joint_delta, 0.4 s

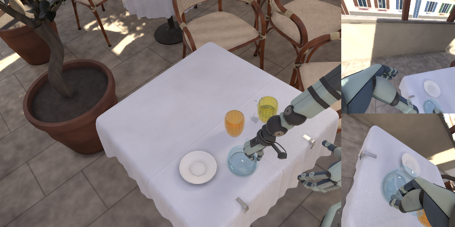R joints 126 -2 13 85 13 -15 -1, 594 -130 58, -21 -2 -98, 98 3 -21, 0, tips 13 32 105, 18 42 105, 3 42 106, -11 50 101. L joints 161 24 64 99 71 -20 58, 505 97 438, 46 -59 -67, -58 -77 27, 81, tips 13 10 103, 18 -89 104, 3 -89 105, -11 -90 102. Torso joints 623. Camera 695 454 1060, 19 -62 -76, -98 -10 -16

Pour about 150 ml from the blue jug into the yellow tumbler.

R498501499498499500498500t503519493i499489495m501496497r500499500
